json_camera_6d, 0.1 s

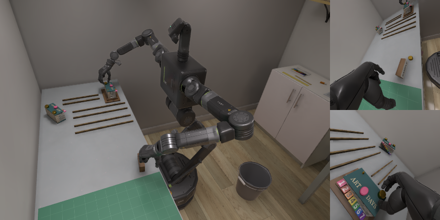R -475 -227 1715, -6 79 61, -76 35 -54, 30, tips 14 24 124, 23 69 125, 7 69 126, -10 40 66, -21 39 60. L -80 253 1054, -6 80 60, 89 32 -33, 52, tips 15 -1 124, 15 -93 125, 6 -44 74, -9 -40 66, -21 -39 60. Base. Camera 1811, 6 -79 -61
{"right": {"position": [-0.475, -0.227, 1.715], "rotation": [0.643, 0.497, -0.583, -0.763, 0.353, -0.541], "gripper": 0.030, "thumb": [0.014, 0.024, 0.124], "index": [0.023, 0.069, 0.125], "middle": [0.007, 0.069, 0.126], "ring": [-0.010, 0.040, 0.066], "little": [-0.021, 0.039, 0.060]}, "left": {"position": [-0.080, 0.253, 1.054], "rotation": [0.456, -0.514, 0.727, 0.888, 0.320, -0.331], "gripper": 0.052, "thumb": [0.015, -0.001, 0.124], "index": [0.015, -0.093, 0.125], "middle": [0.006, -0.044, 0.074], "ring": [-0.009, -0.040, 0.066], "little": [-0.021, -0.039, 0.060]}, "base": [0.000, 0.000, 0.000]}

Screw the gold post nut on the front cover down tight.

{"right": {"position": [-0.476, -0.227, 1.714], "rotation": [0.836, 0.374, -0.402, -0.545, 0.481, -0.687], "gripper": 0.030, "thumb": [0.015, 0.023, 0.124], "index": [0.023, 0.069, 0.125], "middle": [0.007, 0.068, 0.126], "ring": [-0.010, 0.041, 0.065], "little": [-0.021, 0.039, 0.059]}, "left": {"position": [-0.080, 0.253, 1.054], "rotation": [0.456, -0.514, 0.726, 0.888, 0.319, -0.331], "gripper": 0.052, "thumb": [0.015, 0.000, 0.124], "index": [0.015, -0.093, 0.125], "middle": [0.006, -0.044, 0.074], "ring": [-0.009, -0.040, 0.066], "little": [-0.021, -0.039, 0.060]}, "base": [0.000, 0.000, 0.000]}
